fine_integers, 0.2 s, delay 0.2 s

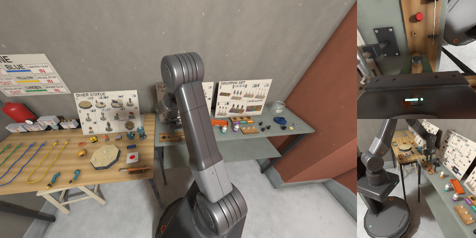R 338 424 40, 0 0 -100, -73 -68 1, 26. Base. Head 36 42. Camera -102 52 681, 60 44 -67, 59 -80 0
33797,42437,3974,28725,-12569,-26,2578,0,0,0,6361,7375

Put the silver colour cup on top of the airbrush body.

33835,42463,5584,28706,-12567,-17,1792,-2,-4,0,6357,7372
